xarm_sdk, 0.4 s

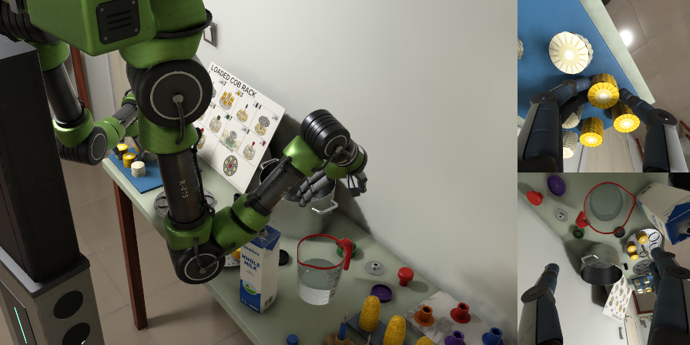R 445 -321 1167, 18 29 -94, -86 50 -1, 126, tips 0 -75 145, 12 74 147, -12 74 147. L 419 469 902, 0 0 -100, -63 77 0, 38, tips 0 29 145, 12 -26 146, -12 -27 147. Base. Camera -398 -859 1902, 61 55 -57, 69 -72 3
right.set_servo_cartesian([445.0, -320.6, 1167.2, -179.3, 20.3, -120.0])
right.set_gripper_position(850)
right.move_thumb(0.0, -75.4, 145.3)
right.move_index(11.5, 73.7, 146.7)
right.move_middle(-11.5, 73.7, 146.7)
left.set_servo_cartesian([419.4, 469.4, 902.1, 180.0, 0.0, -140.8])
left.set_gripper_position(257)
left.move_thumb(0.0, 28.8, 145.3)
left.move_index(11.5, -26.5, 146.4)
left.move_middle(-11.5, -26.5, 146.9)
base.move(0.0, 0.0, 0.0)

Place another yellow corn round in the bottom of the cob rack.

right.set_servo_cartesian([445.2, -320.4, 1167.1, -179.4, 20.3, -120.0])
right.move_thumb(0.0, -75.9, 145.6)
right.move_index(11.5, 73.6, 146.8)
right.move_middle(-11.5, 73.6, 146.8)
left.set_servo_cartesian([419.0, 467.7, 925.8, 179.9, -0.1, -141.3])
left.set_gripper_position(141)
left.move_thumb(0.0, 18.5, 142.4)
left.move_index(11.5, -20.5, 145.5)
left.move_middle(-11.5, -18.3, 144.8)
base.move(0.0, 0.1, 0.0)
